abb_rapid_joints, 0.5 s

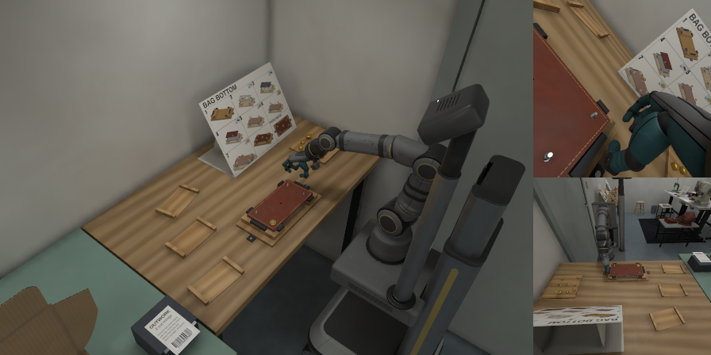R joints 10 -19 15 123 9 38 -6, 420 63 67, 0 0 -100, 99 12 0, 20, tips 13 16 91, 14 61 91, 6 37 62. Torso joints 342. Base. Camera -179 1008 1006, 46 -60 -65, -79 -62 1
MoveAbsJ [9.7,-19.1,14.7,123.4,8.9,38.2,-6.0], vmax, fine, tool0;
g_MoveTo 20.2;
Set_thumb [13.5,16.5,90.6];
Set_index [14.0,61.5,91.3];
Set_middle [5.5,37.0,61.9];
Set_torso [342.3];
Set_base [0.0,0.0,0.0];

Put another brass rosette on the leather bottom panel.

MoveAbsJ [23.0,-9.4,11.2,115.4,-2.8,36.8,7.3], vmax, fine, tool0;
g_MoveTo 20.0;
Set_thumb [13.2,17.0,90.6];
Set_index [13.9,61.5,91.3];
Set_middle [5.5,37.0,62.0];
